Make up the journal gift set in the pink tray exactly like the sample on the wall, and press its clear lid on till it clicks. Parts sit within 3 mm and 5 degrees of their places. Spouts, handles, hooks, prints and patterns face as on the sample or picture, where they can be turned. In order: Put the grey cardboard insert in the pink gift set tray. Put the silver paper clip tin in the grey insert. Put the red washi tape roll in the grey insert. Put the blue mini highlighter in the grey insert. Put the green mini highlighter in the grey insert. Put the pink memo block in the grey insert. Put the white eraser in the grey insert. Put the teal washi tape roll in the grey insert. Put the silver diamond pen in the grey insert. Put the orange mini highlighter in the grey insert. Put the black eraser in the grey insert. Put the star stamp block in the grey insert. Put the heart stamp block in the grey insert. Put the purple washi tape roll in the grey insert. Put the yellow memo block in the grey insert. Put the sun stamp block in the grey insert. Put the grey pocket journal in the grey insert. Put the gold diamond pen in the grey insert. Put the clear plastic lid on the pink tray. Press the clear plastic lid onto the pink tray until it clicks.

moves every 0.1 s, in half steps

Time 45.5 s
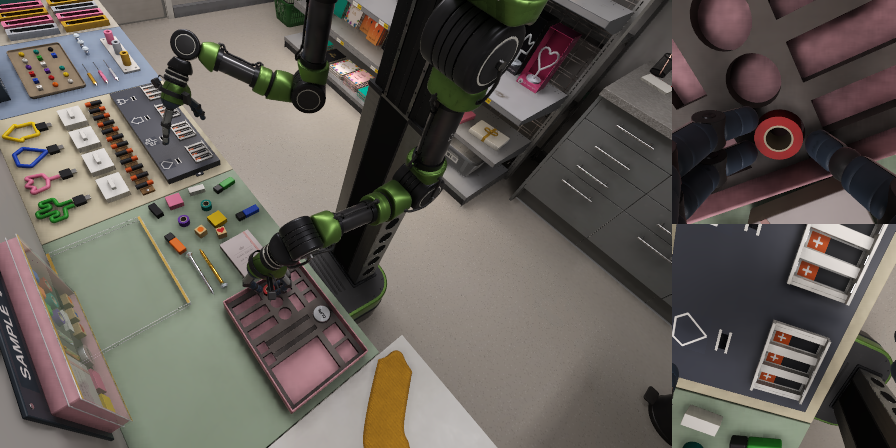C554 R414693466500600500545500589126t500425646i512574647m488574647e505659484 L490713348502600500401502485028t500522645i512476647m488477647e577658400

L500460504500502500500i500501500
L493440526500512500500t500501500
L481432555500524500500
L467448592502542500500
L457470622502556500500
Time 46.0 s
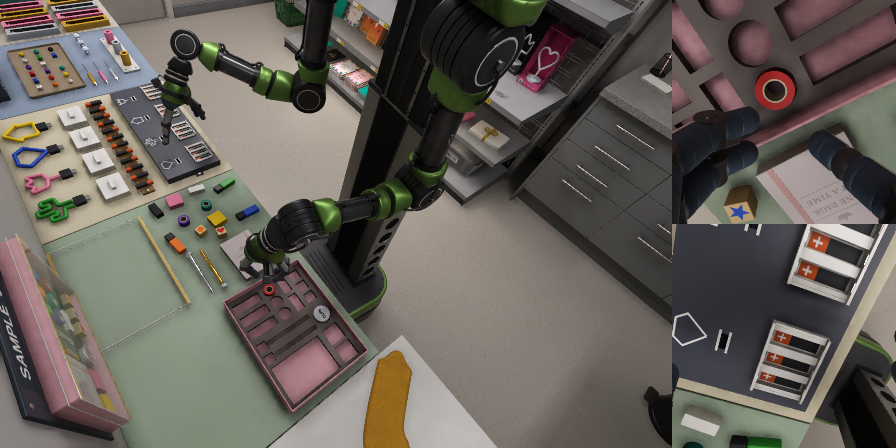C554 R414693466500600500545500589126t500425646i512574647m488574647e505659484 L488702355502600499400502496029t500523645i512477647m488477647e578658399

L450488637502570502500
L448496645502578502500
L448500647502582502500
L448500647504582502500
L450502643504574502500
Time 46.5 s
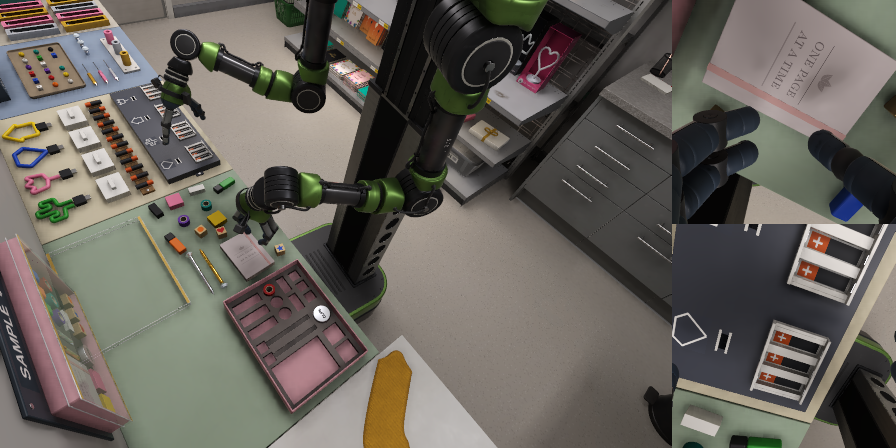C554 R414693466500600500545500589126t500425646i512574647m488574647e505659484 L477701384501600499412502547029t500524645i512477647m488477647e576658394

L450506635504566502500
L457514618504552500500
L467522596504538500500
L478526569502522500500
L486526543
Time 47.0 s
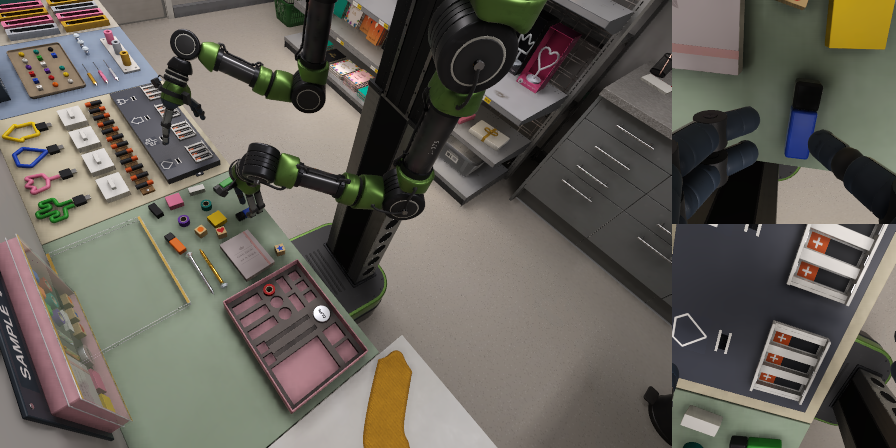C554 R413693466500600500545500589126t500425646i512574647m488574647e505659484 L469704407501600500433501574029t500524645i512477647m488477647e566659392

L495518524
hold
hold
hold
hold
L502512498t500502500i500499500m500499500
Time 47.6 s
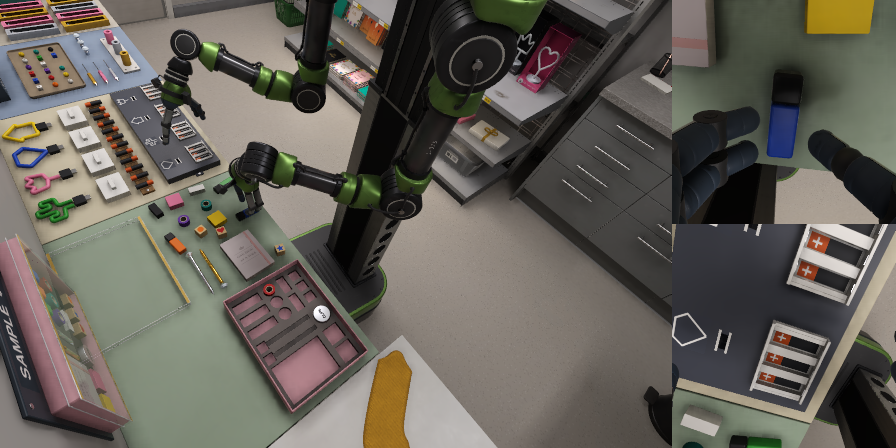C554 R414693466500600500545500589126t500425646i512574647m488574647e505659484 L468706410500600500434500575029t500524645i512477647m488477647e566659392

L502524500
L502536500502500502500t500501500
L502540500
L502536500
L502530500
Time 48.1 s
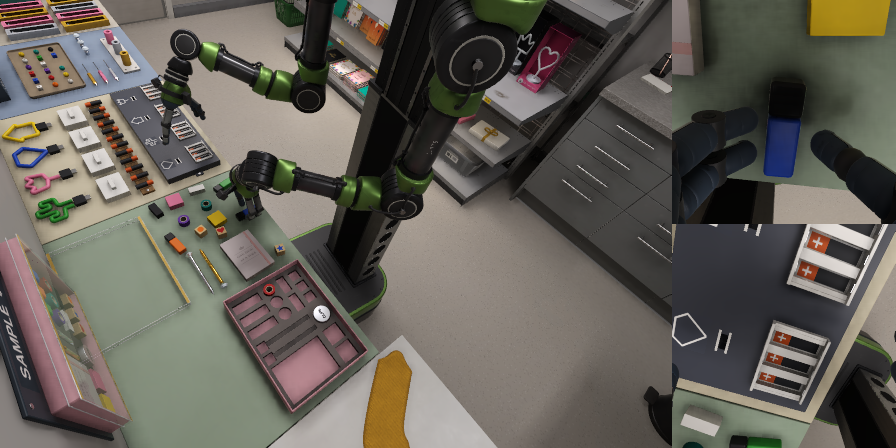C554 R414693466500600500545500589126t500425646i512574647m488574647e505659484 L468713410500600501434499575032t500525645i512476647m488476647e566659392

L502518500
hold
hold
hold
Lt500496501i500505500m500505500
Lt500496501i500506500
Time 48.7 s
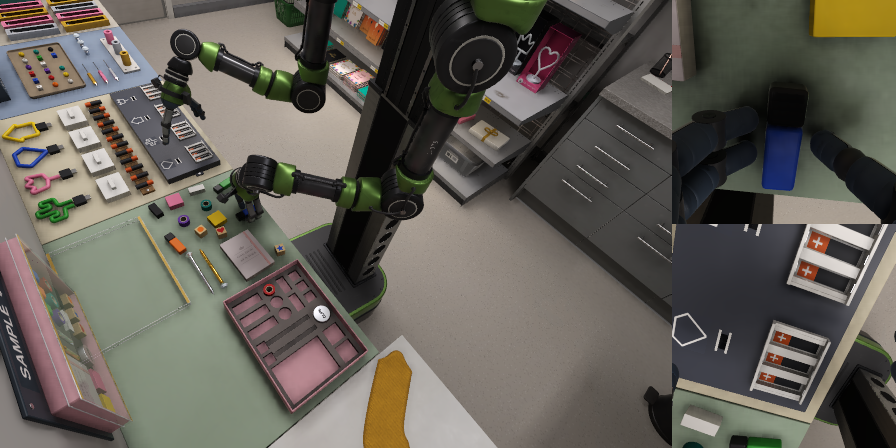C554 R414693466500600500545500589126t500425646i512574647m488574647e505659484 L468715410500600501434499575030t500524645i512477647m488477647e566659392

Lt500495500i500506500m500505500
Lt500494500i500506500m500506500
Lt500494500i500506500m500505500
Lt500499500i500503500m500502500
Lt500496498i500503498m500503498
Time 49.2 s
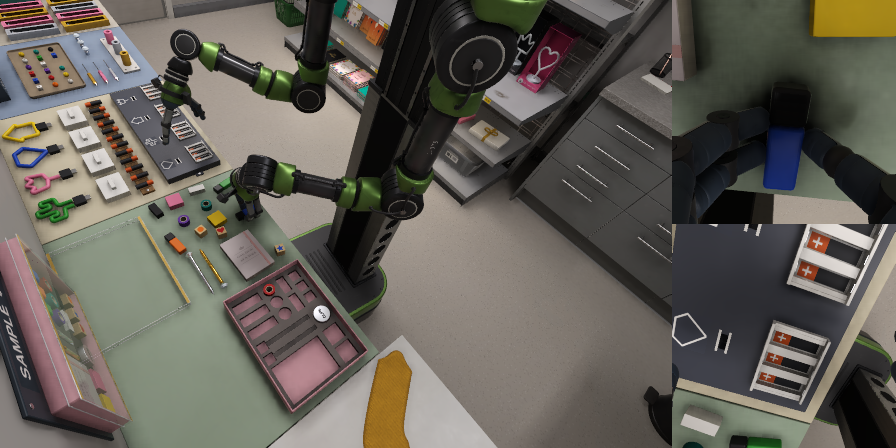C554 R414693466500600500545500589126t500425646i512574647m488574647e505659484 L468715410500600501434499575019t500519646i512483648m488483647e566659392

Lt500493496i500506497m500505497
L502496500t500490496i500507497m500507497
L502476500
L502454496
L506432472
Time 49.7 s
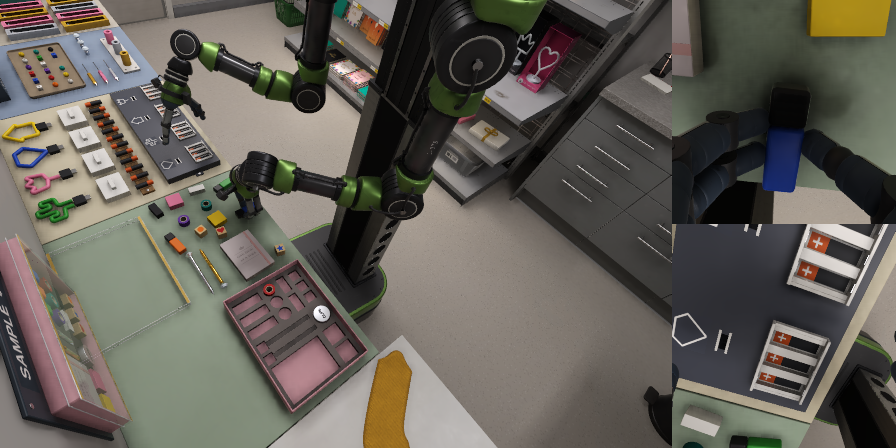C554 R414693466500600500545500589126t500425646i512574647m488574647e505659484 L468712409499600501434499575017t500518645i512484647m488483646e566659392

L511424441502502502500
L520442397506502504500
L528466365508502506500
L531488343510502509500
L531496335510504509500
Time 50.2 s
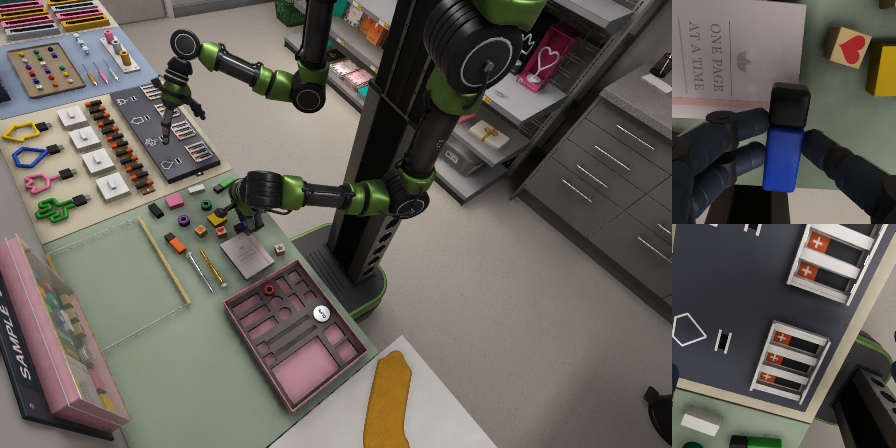C554 R414693466500600500545500589126t500425646i512574647m488574647e505659484 L472702386496600506435493576017t500518645i512484647m488483646e568659392

L531498333509504511500
L531500331509504511500
L531500335510504509500
L529500339508504506500
L526502357506502504500
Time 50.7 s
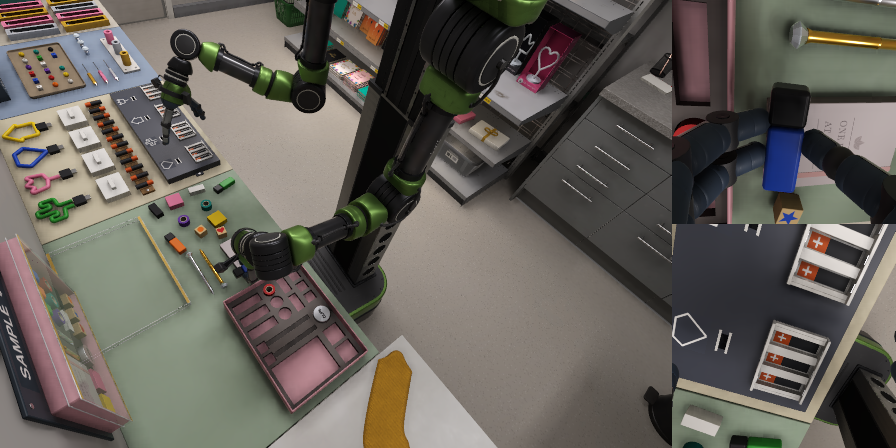C554 R414693466500600500545500589126t500425646i512574647m488574647e505659484 L477702353490599513438483577017t500518645i512484647m488483646e561659388

L523506379504502504500
L519508411
L513510441
L508508468
hold
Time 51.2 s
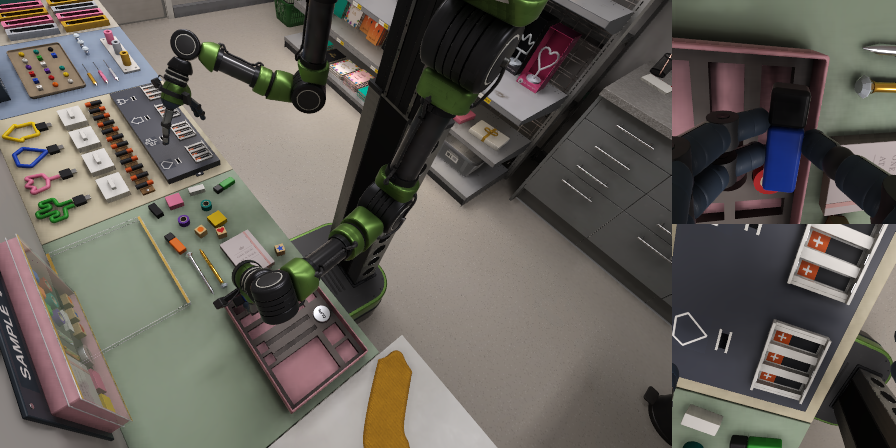C554 R414693466500600500545500589126t500425646i512574647m488574647e505659484 L479704338488598515439481577017t500518645i512484647m488483646e554658380

hold
hold
hold
L500512500498498498500
L500524500498496498500
L500532500
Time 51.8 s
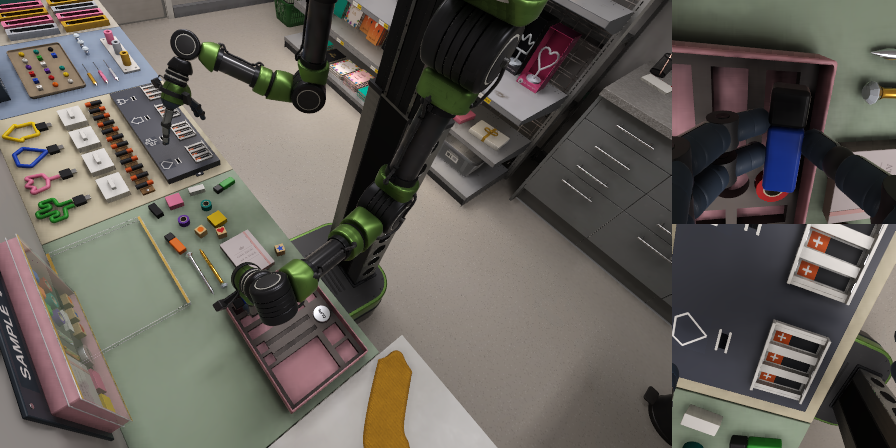C554 R414693466500600500545500589126t500425646i512574647m488574647e505659484 L479706337489598514438482576017t500518645i512484647m488483646e554658380

L500532500500496498500
L500526500
L502522500
L502514500
hold
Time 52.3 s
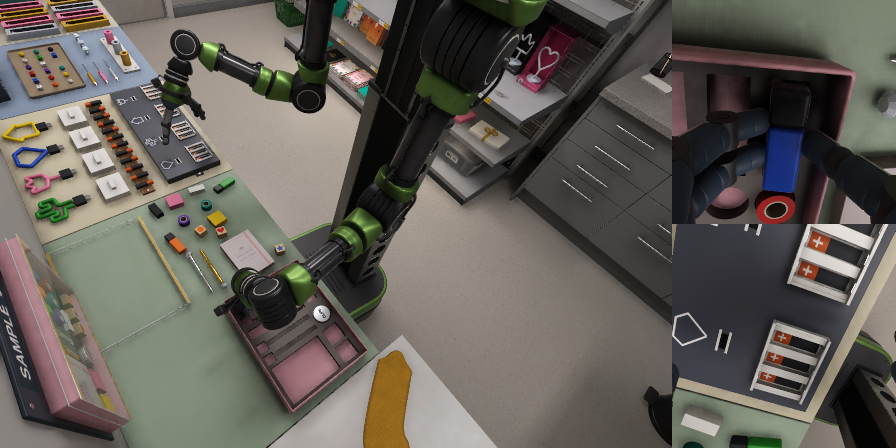C554 R414693466500600500545500589126t500425646i512574647m488574647e505659484 L479711337490598514437483575017t500518645i512484647m488483646e554658380

L502502500
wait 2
Lt500496499i500504499m500503499
Lt500501500i500501500m500501500
Lt500501500i500498500m500498500
Lt500502500i500497500m500497500
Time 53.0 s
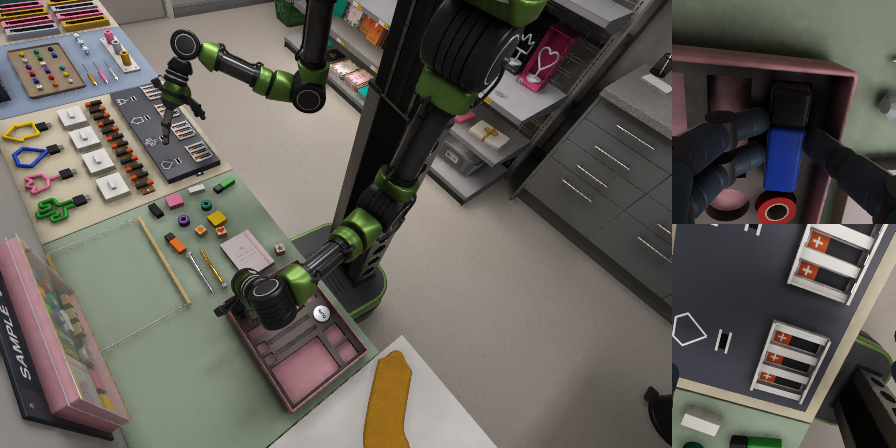C554 R414693466500600500545500589126t500425646i512574647m488574647e505659484 L479712337490598514437483575021t500520645i512482647m488482646e554658380

Lm500498500
hold
L502486500i500498500
L502466500
L495448520m500499500
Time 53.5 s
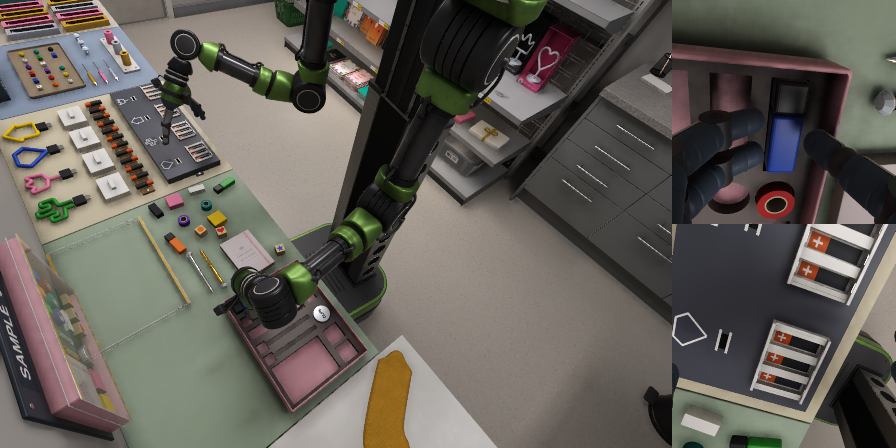C554 R414693466500600500545500589126t500425646i512574647m488574647e505659484 L479709337490598514437483575024t500521645i512479647m488480646e554658380

L483440555498498498500t500501500
L471448597496496498500
L459466630494492496500
L452484650494490496500
L447494657494488496500
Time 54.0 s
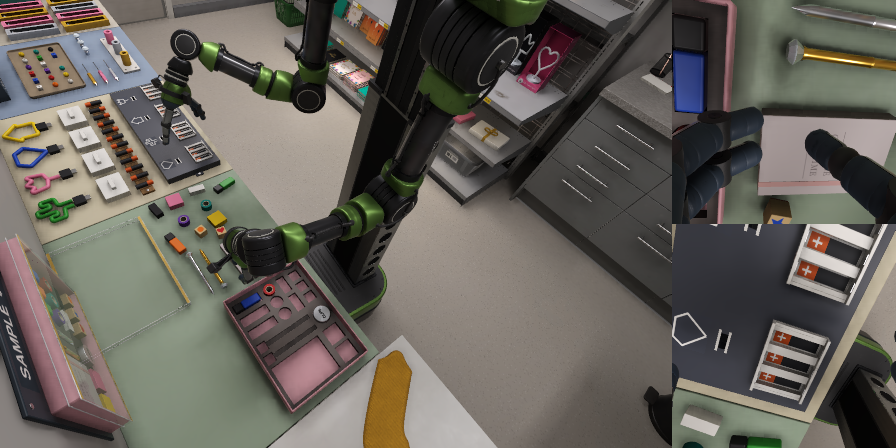C554 R414693466500600500545500589126t500425646i512574647m488574647e505659484 L473701355492599511434487574025t500522645i512479647m488480646e559659387

L447498661494488496500
L447500661494488496500
L447500661494488496500
L447500661494488496500
L447498661494488496500
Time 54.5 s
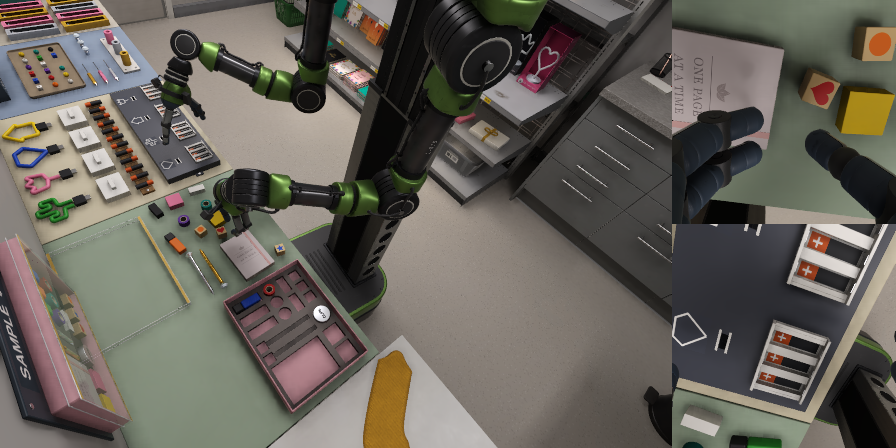C554 R414693466500600500545500589126t500425646i512574647m488574647e505659484 L461701391496600504427494568025t500522645i512479647m488480646e562659391

L447498663494488496500
L447500661496488494500
L447502657496488496500
L452508646496490496500
L459516626
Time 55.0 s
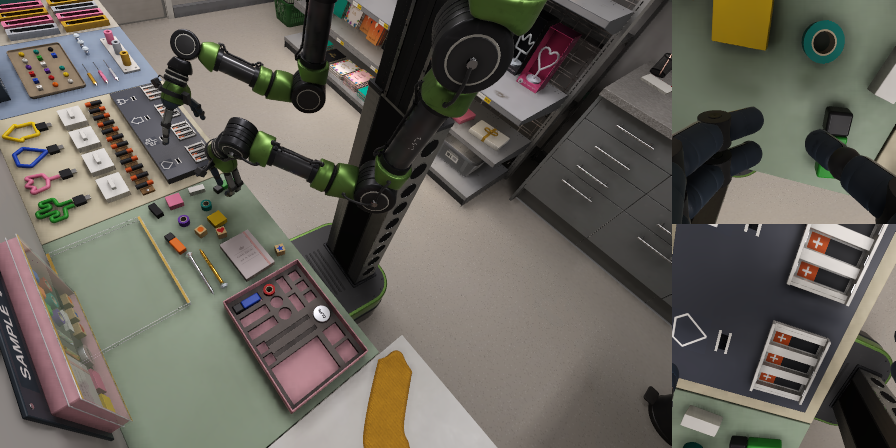C554 R413693466500600500545500589126t500425646i512574647m488574647e505659484 L451702423500600500421500562025t500522645i512479647m488480646e551658394

L471522597
L480526563500498500500
L490522535
hold
L502506506
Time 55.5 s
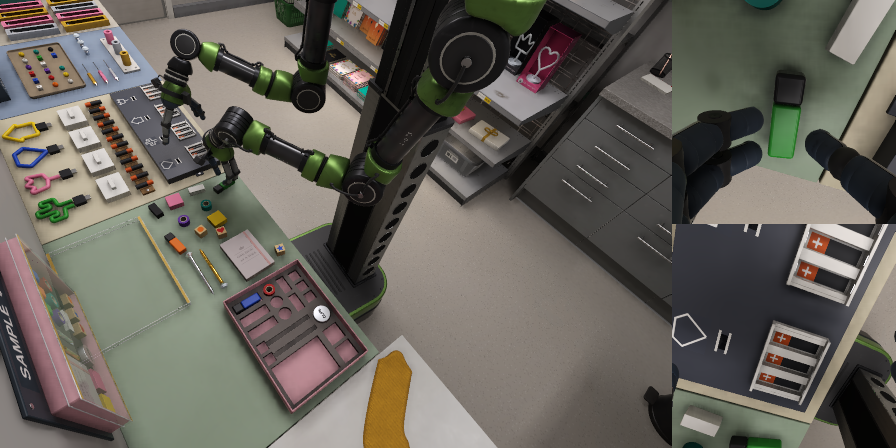C554 R414693466500600500545500589126t500425646i512574647m488574647e505659484 L448706434500600499421500561025t500522645i512479647m488480646e544656398

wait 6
L504498498
hold
hold
hold
L500518500t500503500i500497500m500496500
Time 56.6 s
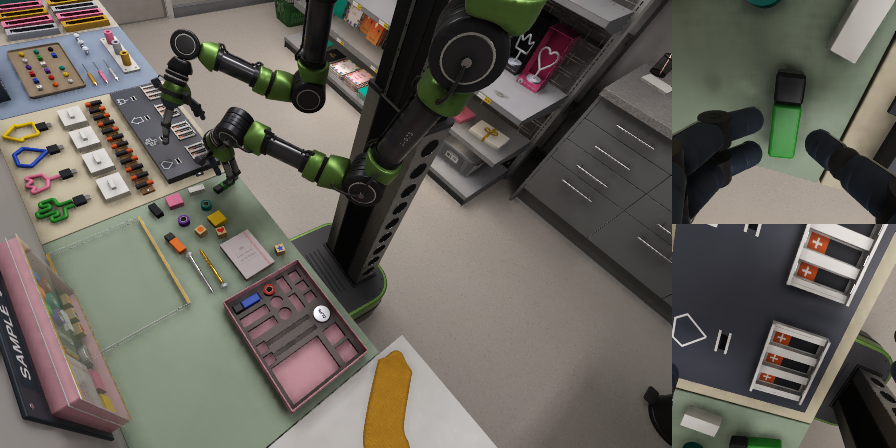C554 R414693466500600500545500589126t500425646i512574647m488574647e505659484 L448707434500600500421500561025t500522645i512479647m488480646e544656398

L500536500502498500500
L500548500m500497500
L500544500
L502530500
hold
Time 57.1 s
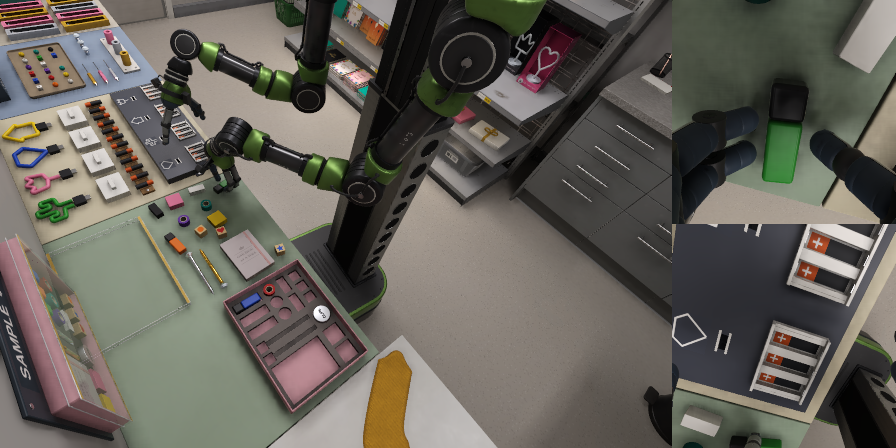C554 R413693466500600500545500589126t500425646i512574647m488574647e505659484 L447714434500600500420500560031t500525645i512476647m488476647e544656398

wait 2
L502500498
hold
Lt500495500i500506499m500505500
hold
Lt500495500i500506500m500505500
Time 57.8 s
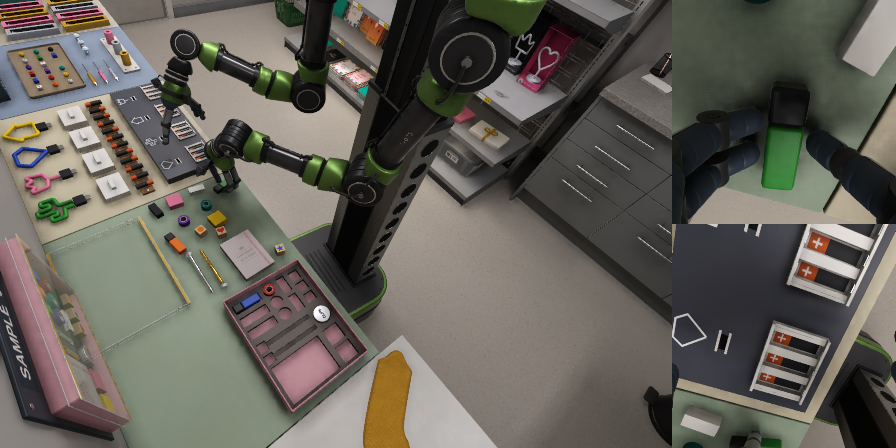C554 R414693466500600500545500589126t500425646i512574647m488574647e505659484 L447715434500600501420500560024t500521645i512480646m488479647e544656398

Lt500495500i500505500m500505500
Lt500495500i500505500m500505500
Lt500499500i500501500m500501500
Lt500497499i500503499m500502499
Lt500493497i500505498m500505498
Lt500491496i500507497m500507497
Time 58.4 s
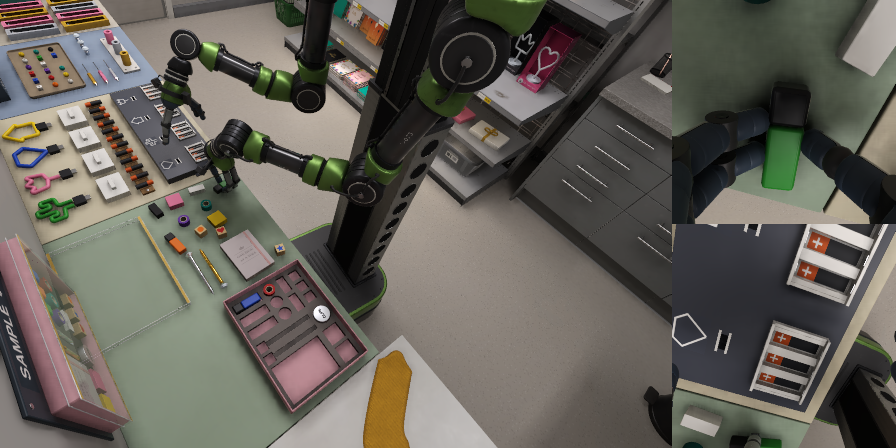C554 R414693466500600500545500589126t500425646i512574647m488574647e505659484 L447715434500600501420500560018t500518646i512483647m488482647e544656398

Lm500506498
L502486500t500492497i500508498m500507498
L502462500
L509440484
L523428455500502500500
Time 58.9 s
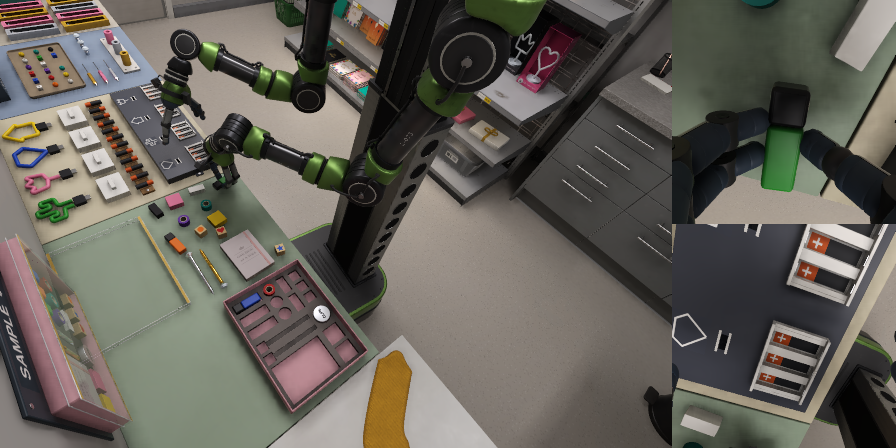C554 R413693466500600500545500589126t500425646i512574647m488574647e505659484 L448709433500600501420500560017t500517645i512483647m488482646e545657398

L539438414500506500500
L553458379500508500500
L562480355500510500500
L565492345498510500500
L567498341498510500500
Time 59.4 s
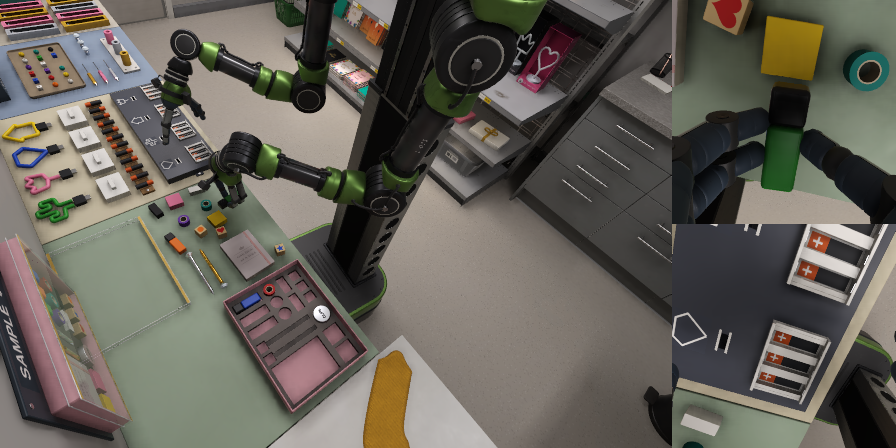C554 R414693466500600500545500589126t500425646i512574647m488574647e505659484 L458703407500600501424499565017t500517645i512483647m488482646e556658392

L567500341498512498500
L569500342498512498500
L567498341498514500500
L567500339498514500500
L567498339498514500500
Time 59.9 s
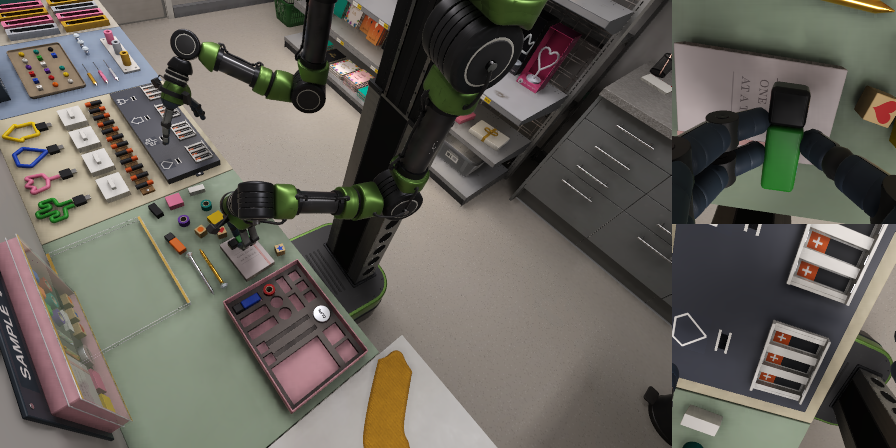C554 R414693466500600500545500589126t500425646i512574647m488574647e505659484 L470702374500600500430499571017t500517645i512483647m488482646e563659391

L567500339498512498500
L567500339498512498500
L567500339500510500500
L567500341500510500500
L562500353498508500500
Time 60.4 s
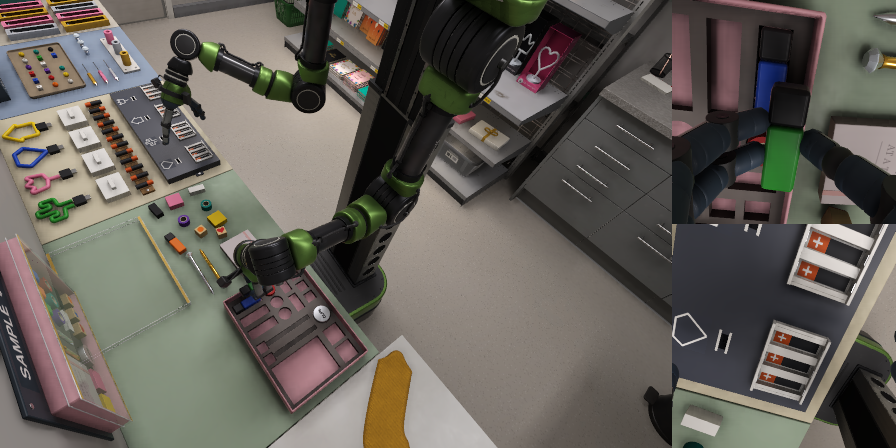C554 R414693466500600500545500589126t500425646i512574647m488574647e505659484 L483703342499600501436499577017t500517645i512483647m488482646e559659387

L555502371498508498500
L544506398
L530510426
L519510455
hold
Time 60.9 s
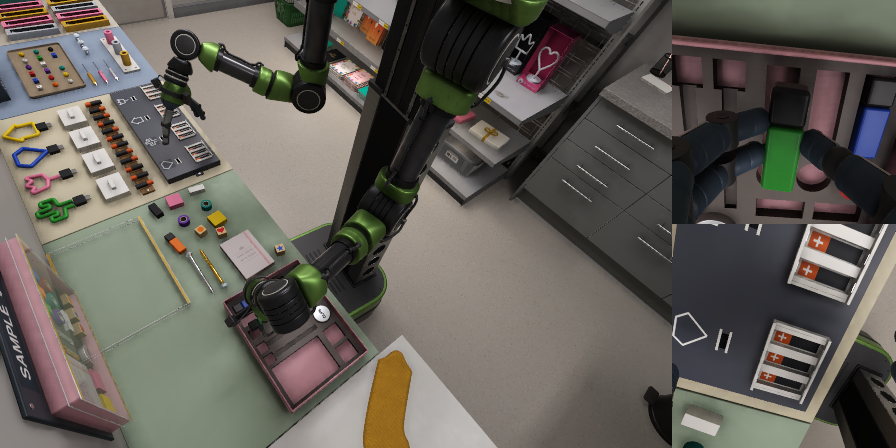C554 R414693466500600500545500589126t500425646i512574647m488574647e505659484 L490704324500600500438500578017t500517645i512483647m488482646e554657378

L504502492
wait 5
L500498502
hold
Lt500493498i500509497
hold
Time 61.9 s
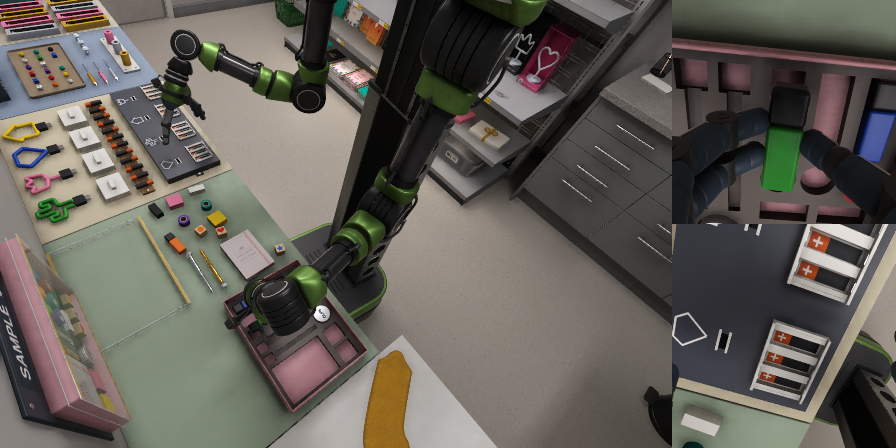C554 R414693466500600500545500589126t500425646i512574647m488574647e505659484 L490705324500600500438500578017t500517645i512483647m488482646e554657378

hold
L502512502498498500500
L500526502498494498500
L500534502
L500534502
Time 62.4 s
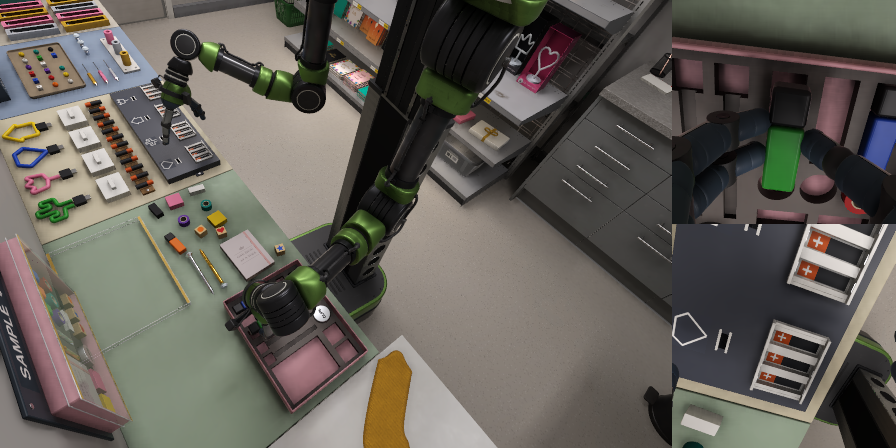C554 R414693466500600500545500589126t500425646i512574647m488574647e505659484 L490708324501600499436501577017t500518645i512484647m488483646e554657378

L502530502
L502524502
L502516500
hold
hold
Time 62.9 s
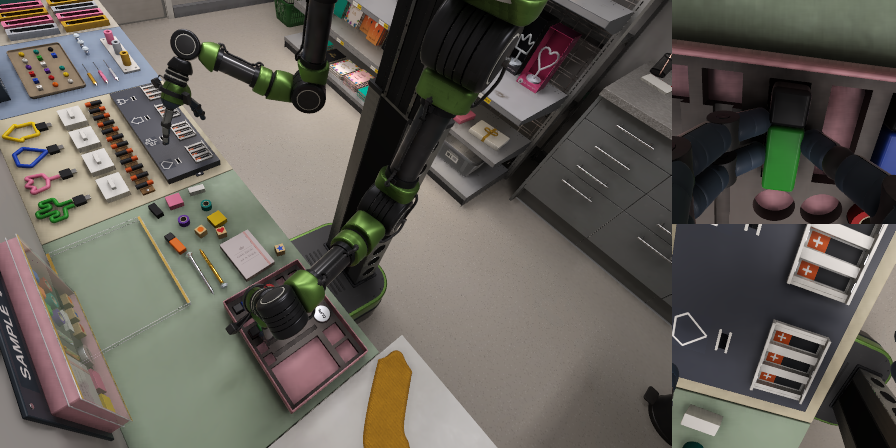C554 R414693466500600500545500589126t500425646i512574647m488574647e505659484 L490712324501600499436501577017t500518645i512484647m488483646e554657378

hold
Lt500494498i500506497m500505498
Lt500498499i500502499m500502499
Lt500501500i500499500m500499500
Lt500502500i500498500m500498500
Lt500503500i500498500m500497500
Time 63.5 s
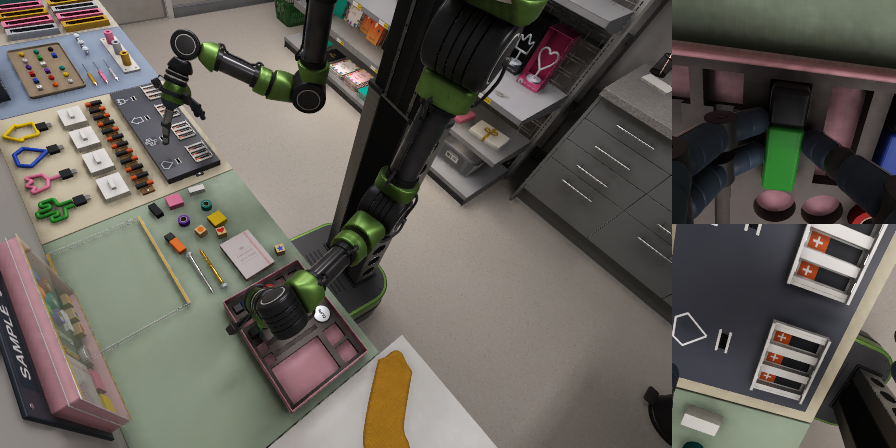C554 R414693466500600500545500589126t500425646i512574647m488574647e505659484 L490713324501600499436501577020t500519645i512482647m488481647e554657378

Lt500502500m500498500
L502496502i500499500m500499500
L502476502t500501500
L498454506i500498500
L476436529
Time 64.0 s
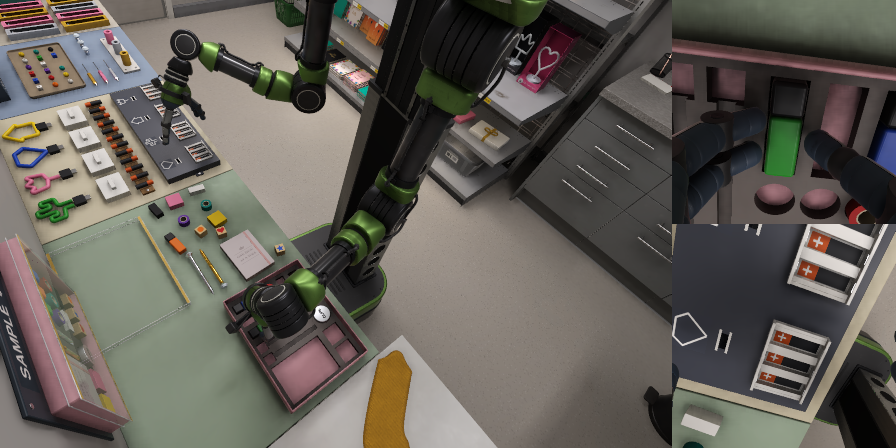C554 R414693466500600500545500589126t500425646i512574647m488574647e505659484 L490710324501600499436501577024t500521645i512480647m488479647e554657378

L453434557
L425452590500502500500
L408474611500504500500
L397490624
L393498630502504502500
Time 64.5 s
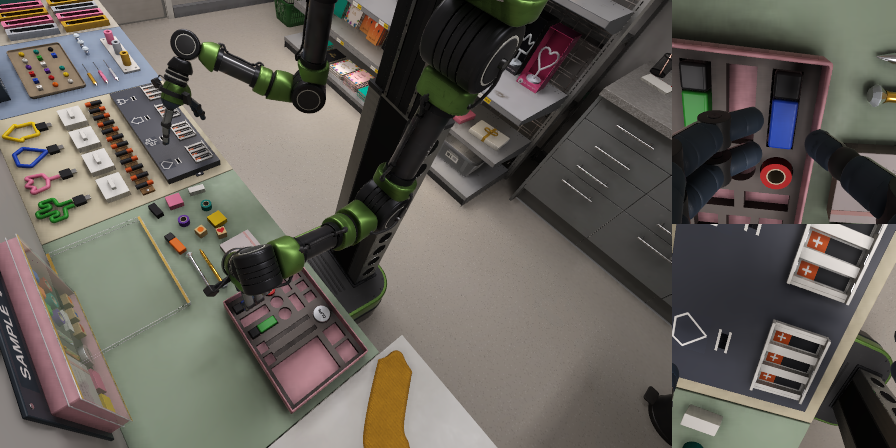C554 R414693466500600500545500589126t500425646i512574647m488574647e505659484 L475701341502600498437502578025t500521645i512479647m488479647e552658382

L390500632502506502500
L391500630502506502500
L391500630502506502500
L391500630502506502500
L388500632
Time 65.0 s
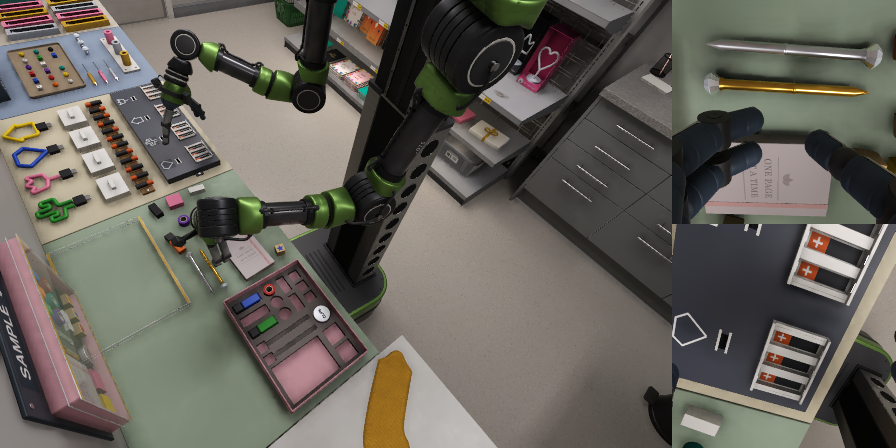C554 R414693466500600500545500589126t500425646i512574647m488574647e505659484 L456701365501600499440502580025t500521645i512479647m488479647e544656384

L389500630502506502500
L391500630
L391500630502504502500
L393500628500504502500
L395502624500504502500
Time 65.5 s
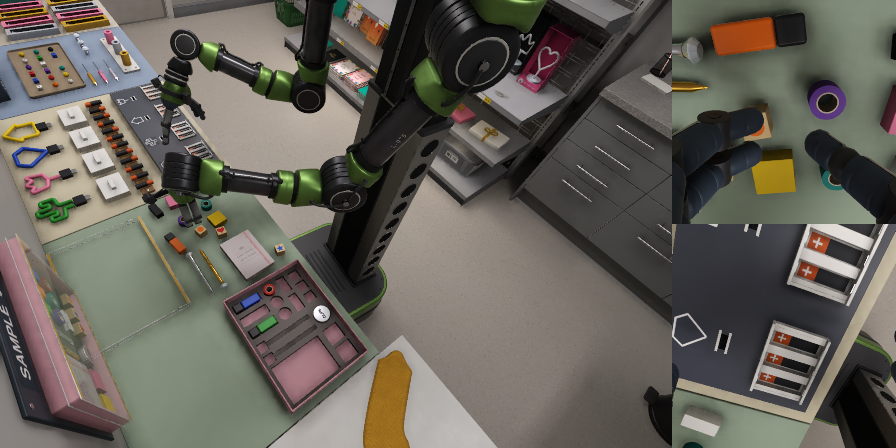C554 R414693466500600500545500589126t500425646i512574647m488574647e505659484 L433702392501600499442501582025t500521645i512479647m488479647e527651388

L408510609
L423518592502502502500
L446524565
L466526540
L485518519
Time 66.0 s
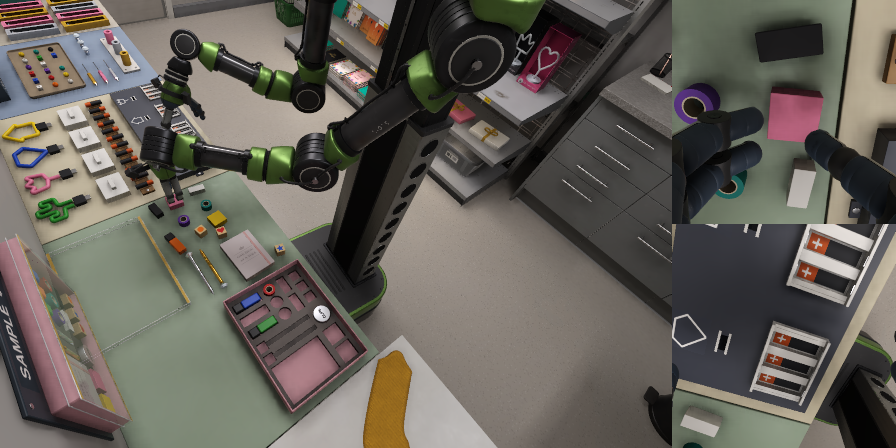C554 R413693466500600500545500589126t500425646i512574647m488574647e505659484 L417705412501600500444501583025t500521645i512479647m488479647e512643394

hold
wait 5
L504498498
hold
hold
hold
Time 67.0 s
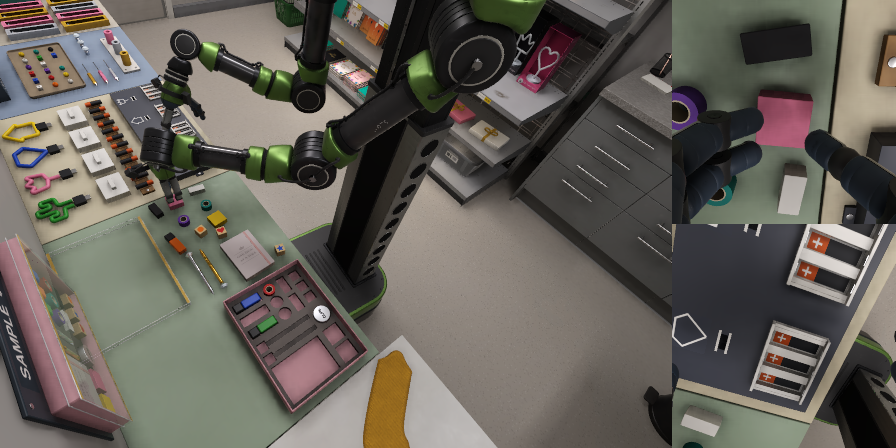C554 R414693466500600500545500589126t500425646i512574647m488574647e505659484 L415707413500600500444500583025t500521645i512479647m488479647e511642394

L506518500500502502500t500505501i500496500m500495500
L508536500t500513501i500488500m500487500
L508548502t500512500
L506544500m500492500
L504528500m500497500
